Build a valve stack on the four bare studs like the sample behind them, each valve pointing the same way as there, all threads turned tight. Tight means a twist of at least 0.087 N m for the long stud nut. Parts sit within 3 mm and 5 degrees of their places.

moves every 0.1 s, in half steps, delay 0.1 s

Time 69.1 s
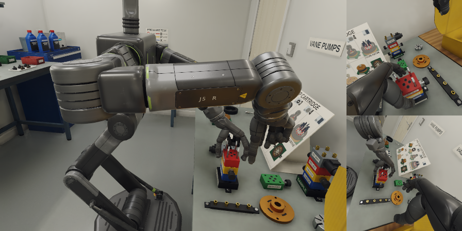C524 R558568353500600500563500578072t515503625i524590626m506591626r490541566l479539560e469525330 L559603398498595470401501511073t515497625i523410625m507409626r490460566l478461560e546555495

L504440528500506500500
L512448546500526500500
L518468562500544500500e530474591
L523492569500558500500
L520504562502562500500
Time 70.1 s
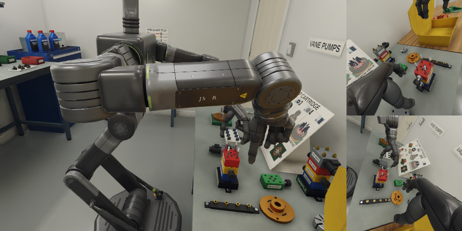C524 R559568353500600500563500578072t515503625i524590626m506591626r490541566l479539560e469525330 L566598420479596480433500574073t515497625i523410625m507409626r490460566l478461560e552549528

L513528540500564498500
L512530538500566500500
L512532538502566500500
L510532535500566500500
L508532535500564498500
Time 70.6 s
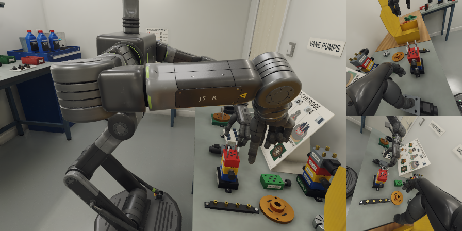C524 R559568353500600500563500578072t515503625i524590626m506591626r490541566l479539560e469525330 L569606430472596494479500598073t515497625i523410625m507409626r490460566l478461560e551555528

L505528530499558498500
L504524526500550498500
L502516517500534498500
L502510511500522498500
hold
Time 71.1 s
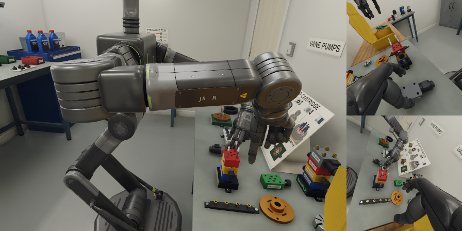C524 R559568353500600500563500578072t515503625i524590626m506591626r490541566l479539560e469525330 L571612436472596505519500598073t515497625i523410625m507409626r490460566l478461560e550558521

L499500504500504500500
hold
hold
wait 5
L497506503t500498500i500503500m500503500
L493518504t500496500i500505500m500505500
